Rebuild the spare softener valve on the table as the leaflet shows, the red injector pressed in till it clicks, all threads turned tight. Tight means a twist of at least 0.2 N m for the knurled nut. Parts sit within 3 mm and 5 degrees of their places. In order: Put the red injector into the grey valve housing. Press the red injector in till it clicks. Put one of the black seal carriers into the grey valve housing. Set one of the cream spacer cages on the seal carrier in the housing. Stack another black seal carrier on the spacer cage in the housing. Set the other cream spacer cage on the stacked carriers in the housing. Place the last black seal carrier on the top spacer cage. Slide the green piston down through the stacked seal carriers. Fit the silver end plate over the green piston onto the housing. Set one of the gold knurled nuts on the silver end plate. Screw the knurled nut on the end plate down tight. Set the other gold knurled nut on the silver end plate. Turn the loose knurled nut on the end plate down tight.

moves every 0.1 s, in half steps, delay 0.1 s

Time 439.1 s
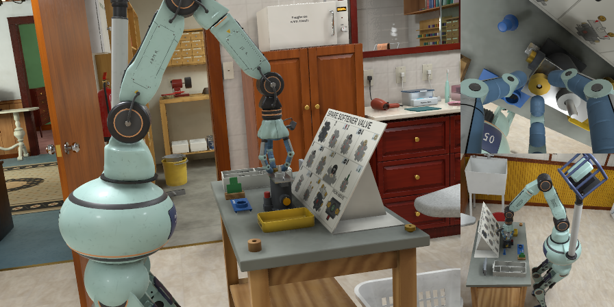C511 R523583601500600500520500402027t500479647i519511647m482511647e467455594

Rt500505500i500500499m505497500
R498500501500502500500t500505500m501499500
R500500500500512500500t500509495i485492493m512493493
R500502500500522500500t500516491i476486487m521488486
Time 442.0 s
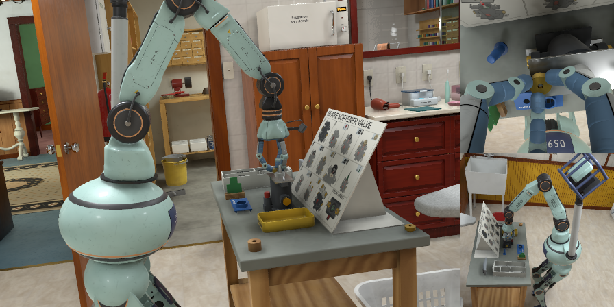C511 R523583602499600501449500414017t500486645i520508646m489508645e467455594

R501490494t500507497i488497496m507494496
R501484494500496500500t500499500i501500500m499500500
R499486496500460500500t500497500i502502500m498501500
R499496498500422500500t500492501i507503501m495505501
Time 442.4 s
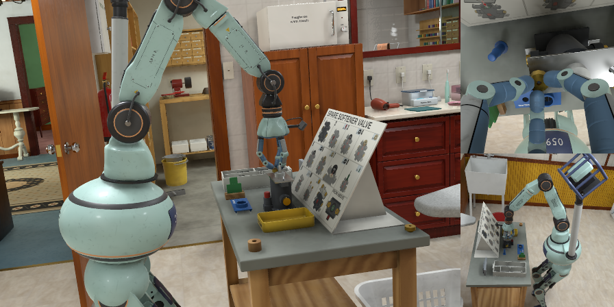C511 R523581601500600501453500412014t500487644i517507646m489506645e466455594

R500500500500404500500t500492501i504503501m492505501
R500502500502406499500t500494501i501503500m493504501
R500508500502442499500t500496501m494502501
R500514500500480500500i499502500
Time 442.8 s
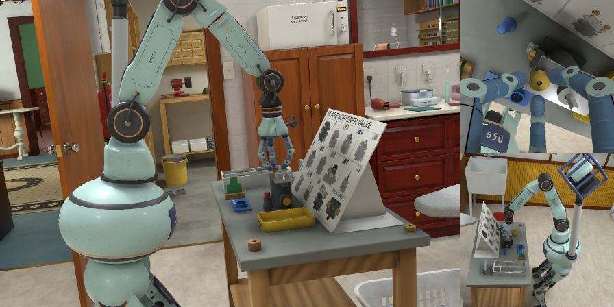C511 R523581601500600501517501401030t500478646i522511647m482512646e465455594

R500510500
Rt500499500
R500500500500500500500
hold
Rt500504500i496498500m504498500
hold
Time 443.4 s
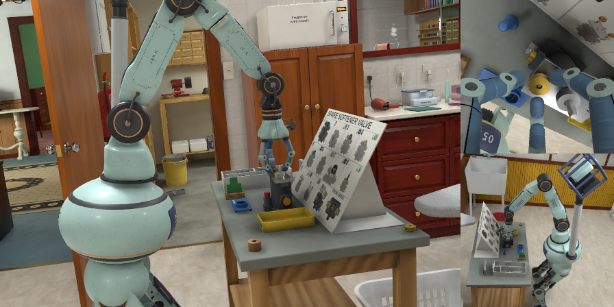C511 R523583601500600500521500402033t500476646i521512647m479512646e467455594

Rt500504500i496498500
Rt500504500i499500500m504498500
R497502500t500504500m504498500
Rt500504500m504498500
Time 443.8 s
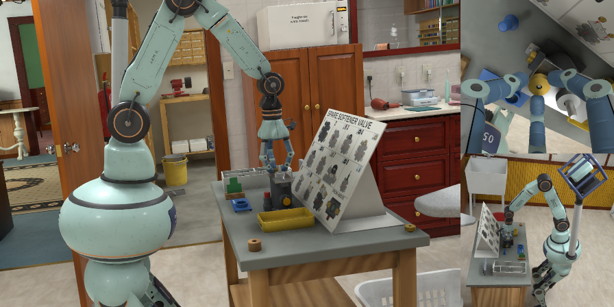C511 R523583601500600500521500402025t500481646i519511647m483510646e467455594

R500500500500502500500t500499500m504497500
R500500500500512500500t500504498i492496497m505497497
R500500500500522500500t500515493i480488489m517490489
R501500502498528501500t500517492i478488488m519489487
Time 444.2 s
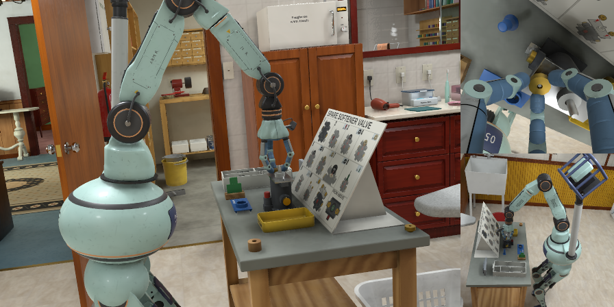C511 R523583601500600500517500401022t500482646i520511647m486508647e467455594

R501500502498528501500t500518490i475488485m521487485
R500500500499528498500t500520489i471488483m524484483
R500498500499530498500t500522487i468487479m526481479
R500498500500528500500t500524486i464487477m528478476
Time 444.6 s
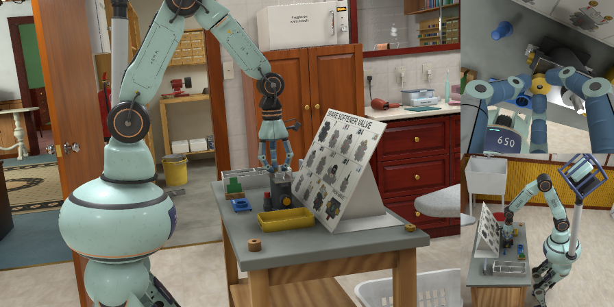C511 R523583601500600500496500400019t500484646i520507646m488510646e467455594

R502498499500528500500t500525484i462488474m528476474
R502498499500528500500i462490475
R500498500500528500500i462492475m527474474
R502498499500530500500i461493475m526473474
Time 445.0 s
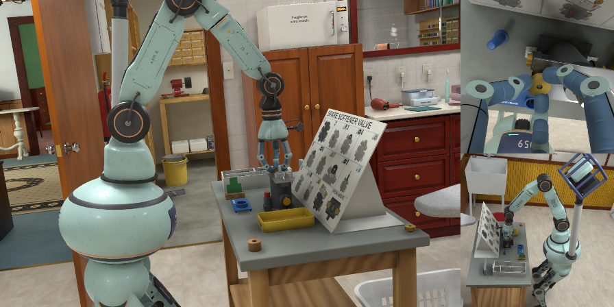C511 R523583601500600500475500403018t500485645i521503646m490512645e467455594

R502498499500530500500i460495475m525471474
R502498499500530500500
R502498499500528500500t501524485i459496475m524469474
R502498499500518500500
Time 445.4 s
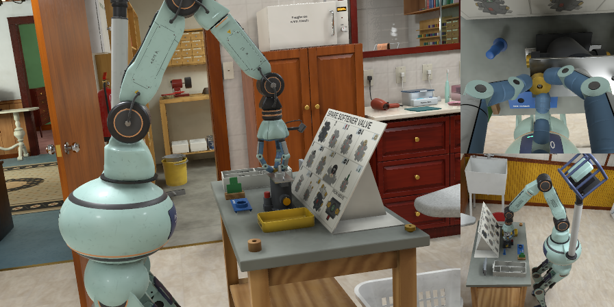C511 R523583602499600500455500411019t500485645i520505646m491513645e467456594

Rt501524485i459494474m527477474
Rt501523486m528480475
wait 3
Rt501523486i459494474m529481475
hold
hold
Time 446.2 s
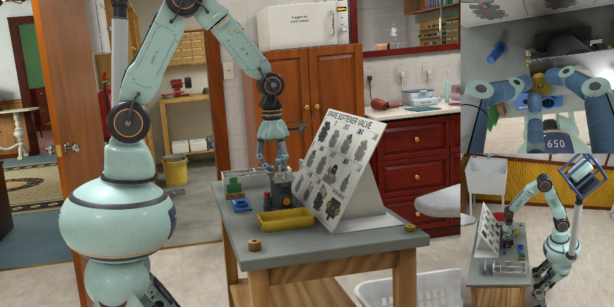C511 R523583602499600500449500414017t500486645i520507646m487504645e467456594

Rt501512494i476496489m516489489
Rt500499500i500499500m500499500
Rt500498500i502500500m498501500
Rt500496500i503502500m497502500
Ri502503500m497501500
hold
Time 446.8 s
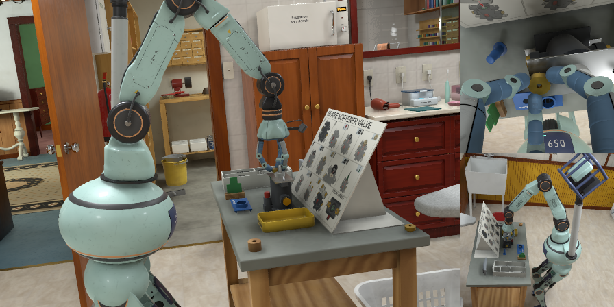C511 R524583602499600500448500414024t500481646i523508646m484506646e467455594

Ri499500500
hold
R500494500
R500484500
R500472500t500499500m499501500
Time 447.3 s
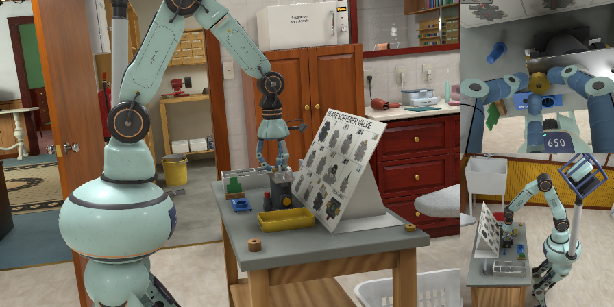C511 R524582601499600500448500414025t500480645i522508646m483506646e467455594

R502460499499498498500t500498500i499502500m497504500
R503456490500494500500t500497501i499503500
R505456476500488500500t500497501m497504501
R508464454500482500500
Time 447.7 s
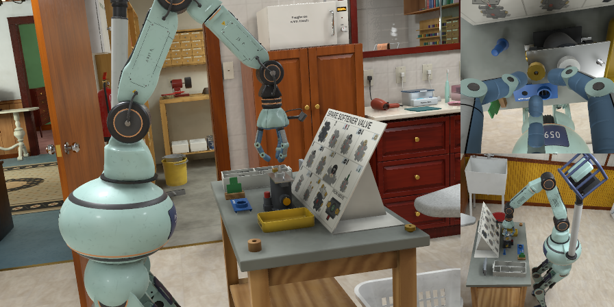C511 R524573600500600500451500413029t500478646i521510646m480509646e461452593

R512474426500476500500i500501500
R516484405500472500500t500499500m500501500
R518492394500468500500
R515502401498470501500
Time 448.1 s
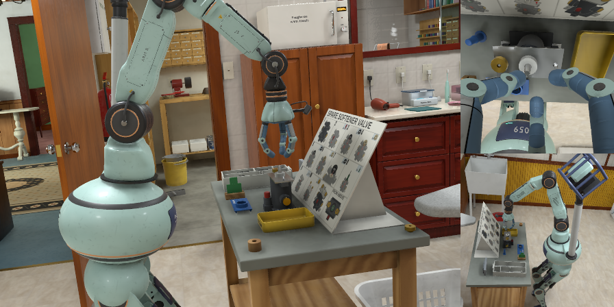C511 R527568583500600500469500405031t500477646i521511646m479511647e459451589

R513506415498476501500
R511504434500482500500
R505504454499488498500
R503502475497492500500
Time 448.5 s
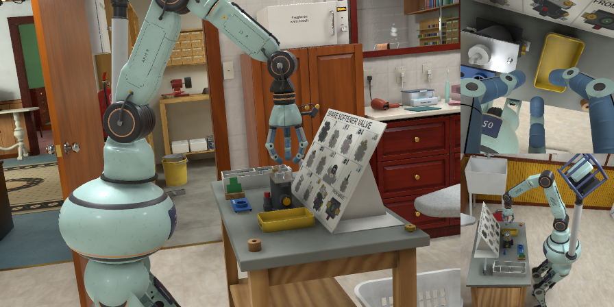C511 R530569566500600501485501401032t500476646i521511646m480512646e463453583

R503502490
R500500497500500500500
R500500500
hold
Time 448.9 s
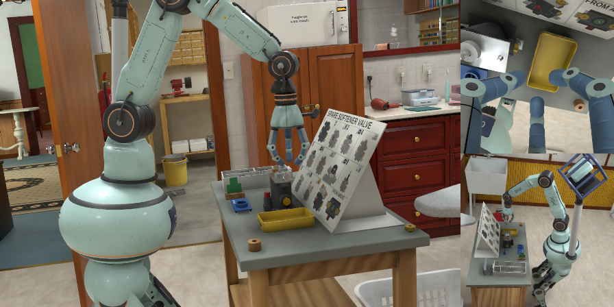C511 R530569563500600500487500401032t500476646i521511646m480512646e464454582

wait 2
B500499500
B500495500
B500490500
B499485500
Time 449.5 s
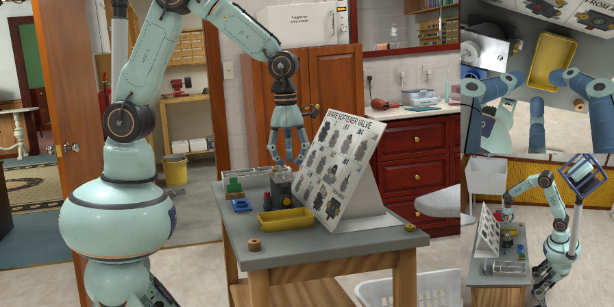C511 R530569563500600500487500401032t500476646i521511646m480512646e464454581

B499480500
R499500498 B500475500
B500471500
B500469500
